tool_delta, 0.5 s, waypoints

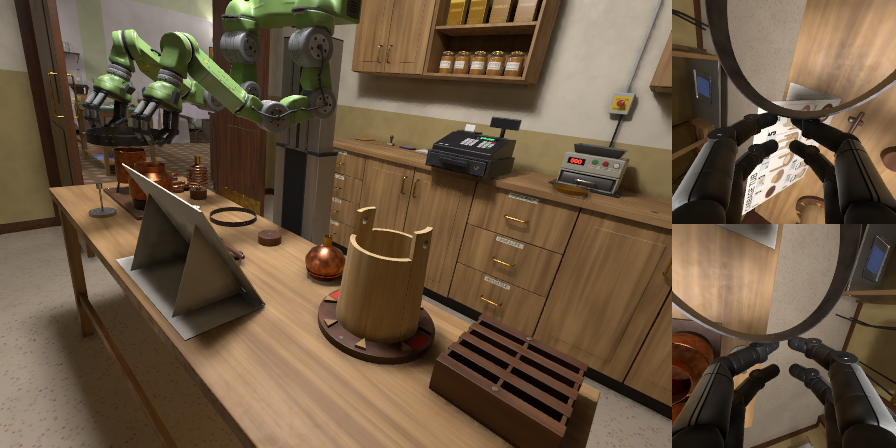R -677 157 1046, -21 91 -35, -46 -40 -79, 9, tips 18 -12 146, 18 12 146, -18 13 146, -18 -13 146. L -474 158 927, -19 92 -35, 46 40 79, 13, tips 18 14 147, 18 -15 146, -18 -14 146, -18 14 146. Base. Camera 484, 4 35 94, 99 -11 0

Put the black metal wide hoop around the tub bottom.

R502501500500501500502t501499500i500501500m500499500r500500500 L505500498500501500498t503498498i500500500m500500500r500500500 B485533499
